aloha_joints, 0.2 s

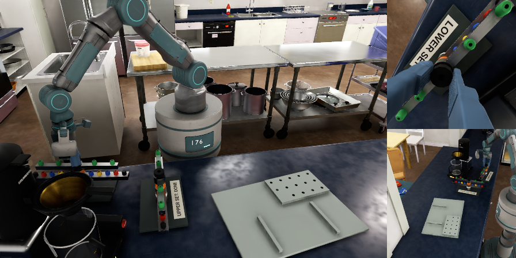R joints 64 38 95 1 47 19, 286 -530 145, 1 1 -100, 99 10 1, 32. Torso joints 316. Base. Camera 1120 -377 720, -81 29 -52, 34 94 -1
[1.126, 0.668, 1.651, 0.013, 0.821, 0.334, 0.36, 0.316, 0.000, 0.000, 0.000]

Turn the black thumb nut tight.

[1.128, 0.682, 1.626, -0.004, 0.832, 0.858, 0.25, 0.316, 0.000, 0.000, 0.000]
